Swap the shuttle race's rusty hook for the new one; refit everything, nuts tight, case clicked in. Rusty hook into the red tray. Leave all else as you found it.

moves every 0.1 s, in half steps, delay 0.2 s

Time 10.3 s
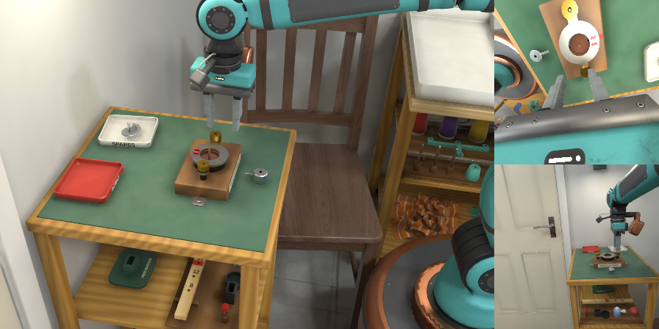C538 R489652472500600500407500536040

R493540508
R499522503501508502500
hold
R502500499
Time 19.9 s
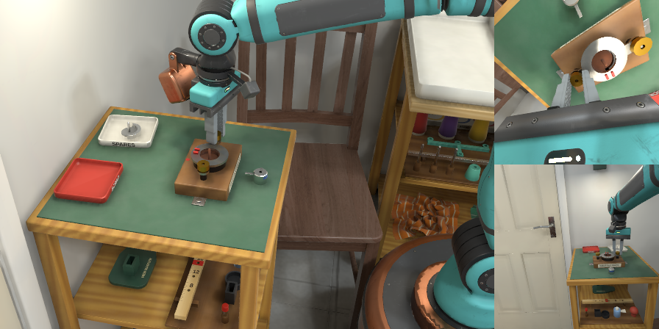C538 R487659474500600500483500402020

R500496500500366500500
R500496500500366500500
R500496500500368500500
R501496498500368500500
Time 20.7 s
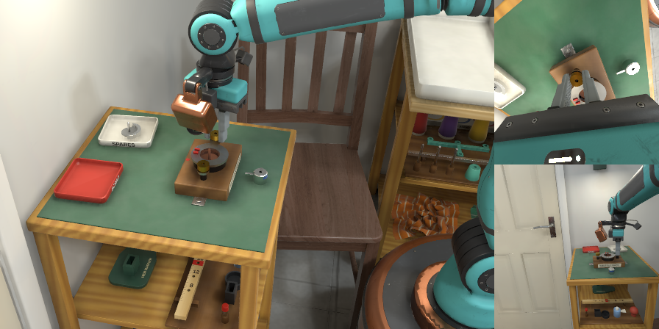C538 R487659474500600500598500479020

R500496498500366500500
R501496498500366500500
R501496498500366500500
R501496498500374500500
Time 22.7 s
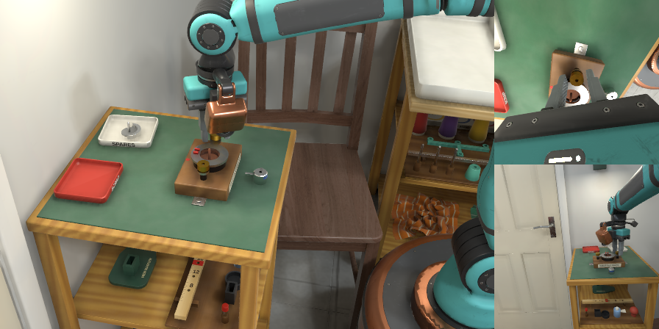C538 R486659473501600500600499498033

R502498500500634502500
R500496500500634500500
R500498500500634500500
R503498500500634500500
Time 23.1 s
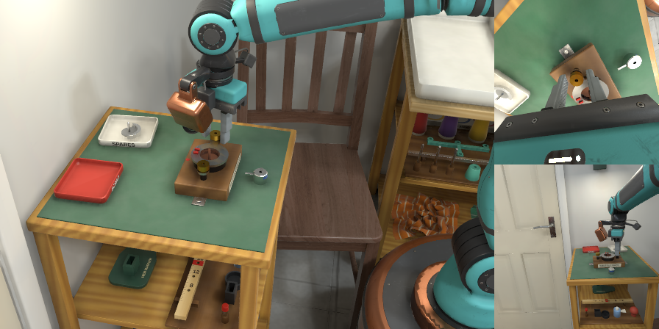C538 R486659474500600500574500433033

R503498500502634501500
R503496499502632501500
R502496498500632500500
R502498500500634500500
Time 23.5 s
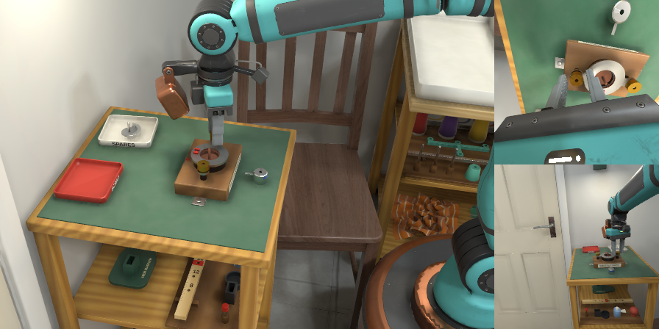C538 R486659474500600500501500400033

R502498500500634500500
R502498499501634502500
R502498499501634502500
R503498500500634500500
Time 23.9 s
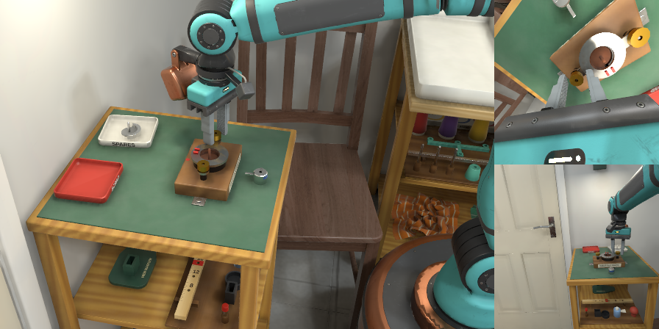C538 R486659474500600500428500431033

R500498500500634500500
R500498500500634500500
R500498500500634500500
R502498500500634500500
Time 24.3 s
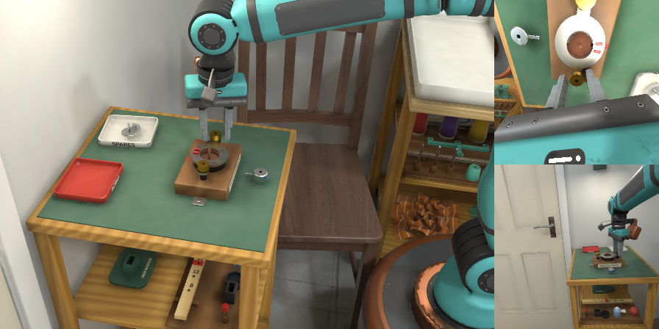C538 R486659474500600500400500505033

R502498499500632500500
R502496499500626500500
R502496499500588500500
hold
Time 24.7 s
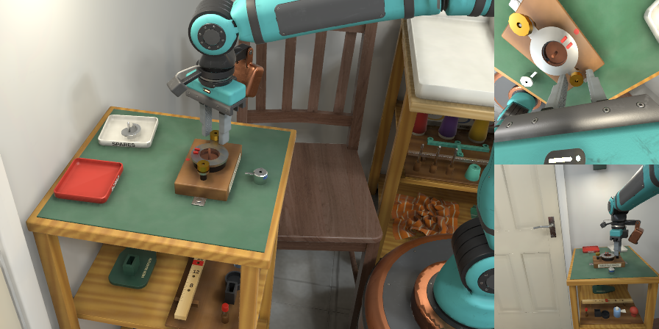C538 R486659473500600500441500581033

R502498501500512500500
hold
hold
R503498499500480500467
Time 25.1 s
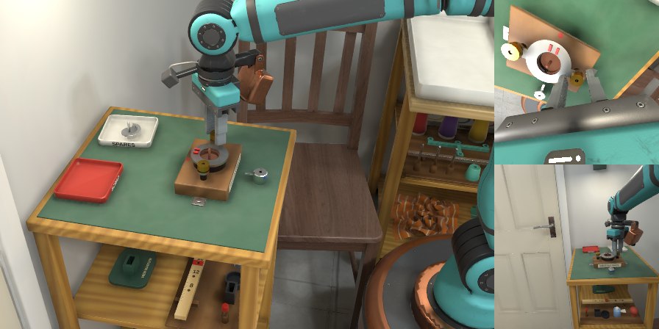C538 R486659474500600500451500587033

R503498499500454500500
R503498499500418500500
R503498500500390500500
R503498500500374500500
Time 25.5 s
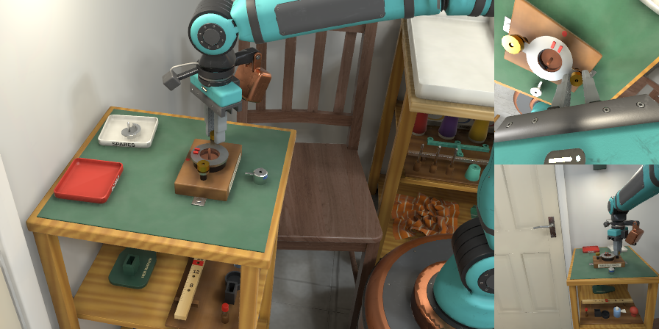C538 R486659474500600500432500573020

R503498500500368500500
R503498501500366500500
R502498500500366500500
R502498500500366500500
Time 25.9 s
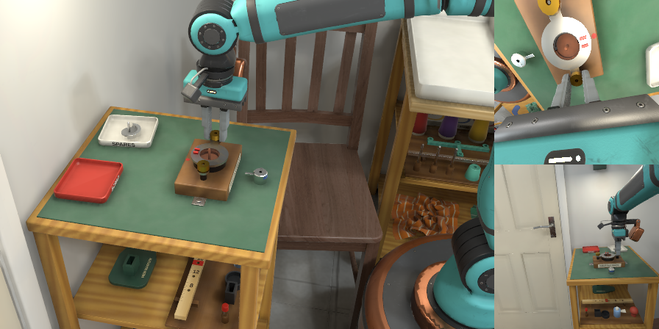C538 R487659474500600500400500504020

R502498500500366500500
R502498501500366500500
R502498501500366500500
R500498500500366500500
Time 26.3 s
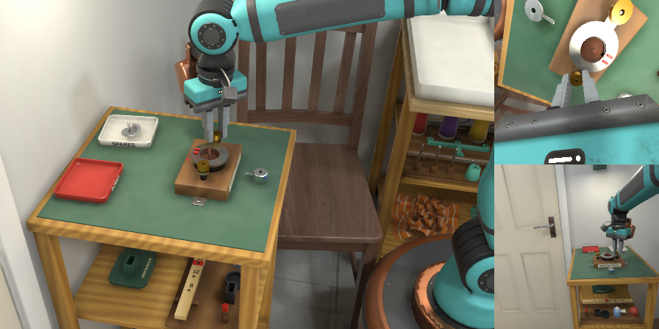C538 R487659474500600500429500430020

R502498499500366500500
R502498499500366500500
R502498500500366500500
R502498500500366500500
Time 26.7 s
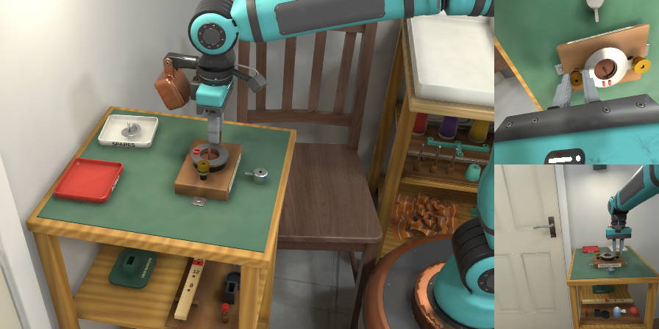C538 R487659474500600500503500400020

R502498500500368500500
R500498500500368500500
R501498498500366500500
R501498499500366500500
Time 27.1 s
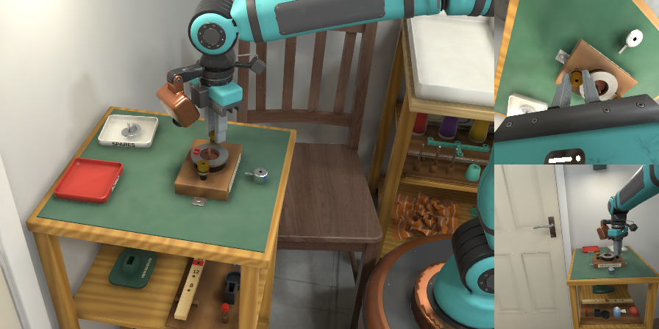C538 R487659474500600500575500433020

R502498499500366500500
R502498499500366500500
R502498500500366500500
R502498498500366500500
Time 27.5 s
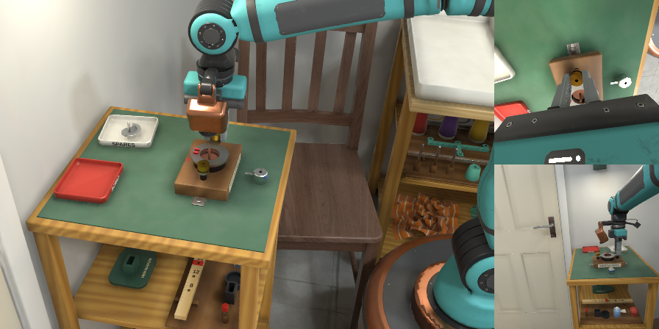C538 R487659474500600500600500509020

R502498499500366500500
R503498499500366500500
R503498500500374500500
R502498499500412500500
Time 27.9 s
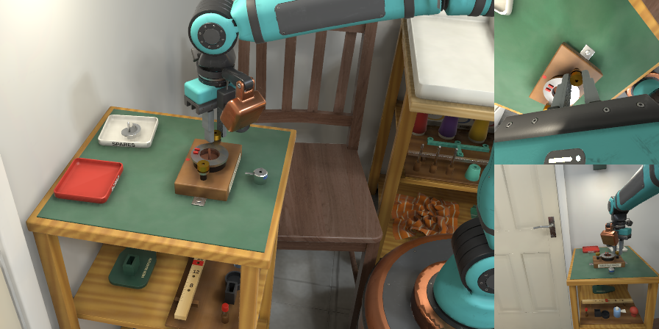C538 R486659474500600500561500579020

R502498499500456500500
hold
hold
hold
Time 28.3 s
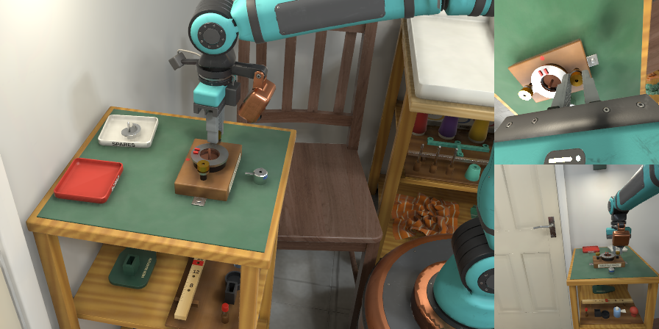C538 R486659474500600500527500596020

R502498499500520500513
R502498499500544500500
R502498499500580500500
R502498499500608500500
R502498499500628500500
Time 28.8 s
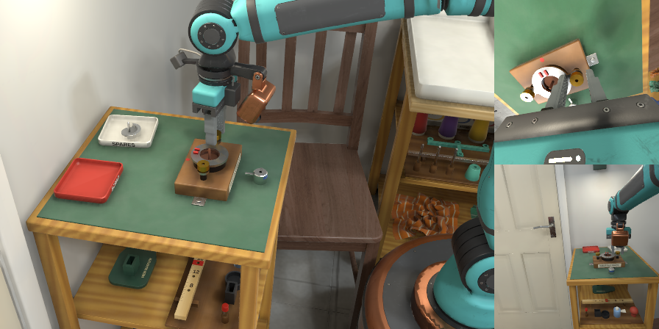C538 R486659474500600500542500591033

R503498500500634500500
R503498500500634500500
R502496501500634500500
R502496501499634502500
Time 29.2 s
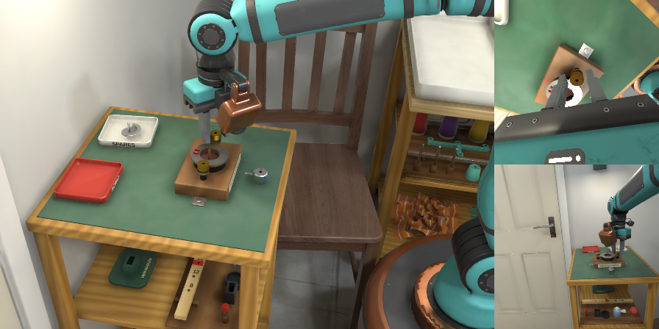C538 R487659474500600500596500528033

R502498500500634502500
R502498500500632502500
R502498499500632500500
R502498499500634500500
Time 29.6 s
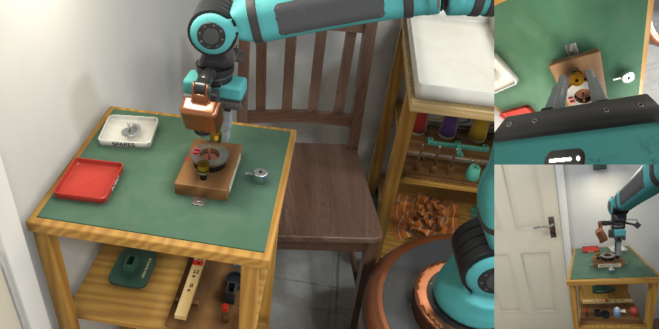C538 R487659474500600500586500449033

R501498499500634500500
R503498500500634500500
R503496499500634500500
R502496500500634500500
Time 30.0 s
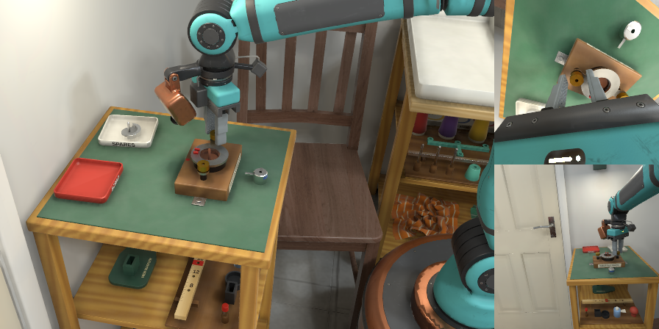C538 R486659474500600500532500405033

R502498500502634502500
R502498500502634502500
R502498499501634502500
R502496499500634500500
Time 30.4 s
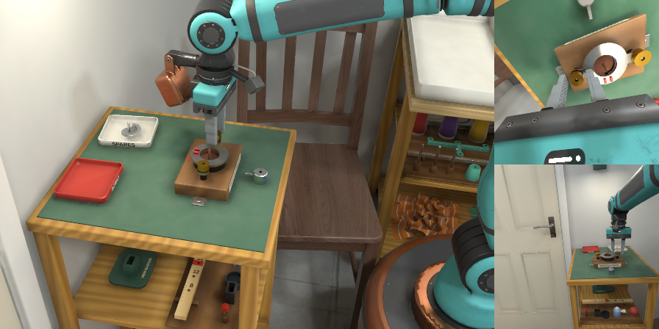C538 R487659474500600500452500412033

R500498500500632500500
R501498498500632500500
R503498499500634500500
R502498500500634500500
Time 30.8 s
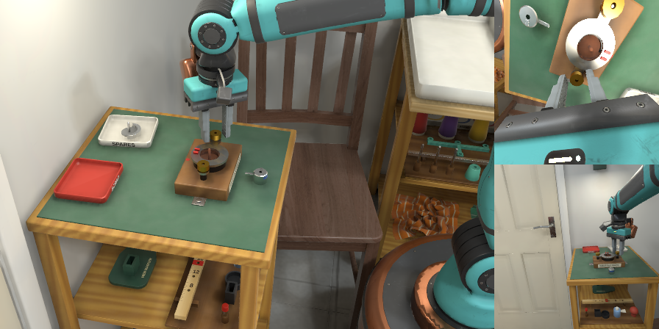C538 R486659474500600500403500475033

R502498500500634500500
R500498500500634500500
R502498499500626500500
R503496500500588500500
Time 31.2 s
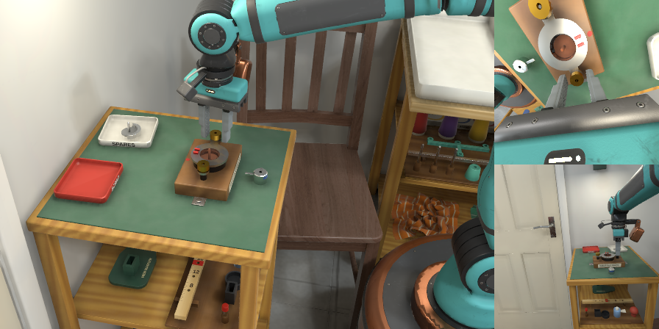C538 R486659474500600500415500553033

R503498500500544500500
hold
hold
hold
